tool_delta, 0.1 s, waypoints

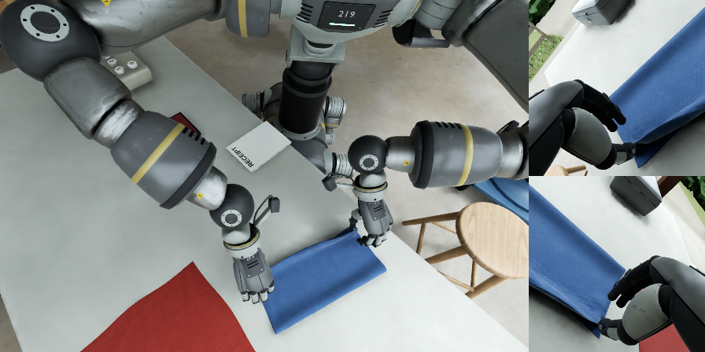R 14 550 75, 0 100 0, 41 0 -91, 22, tips 13 22 104, 18 57 105, 3 57 105, -11 57 102, -23 59 91. L 239 550 173, 0 100 0, -41 0 91, 22, tips 13 -22 104, 18 -57 105, 3 -57 105, -11 -57 102, -23 -59 92. Camera 595, 4 87 50, 100 -4 0

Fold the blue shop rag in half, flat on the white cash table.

R500500479500500500500t500500500i500500500m500501500r500500500l500500500 L500500479500500500501t500501500i500500500m500500500r500500500l500501500
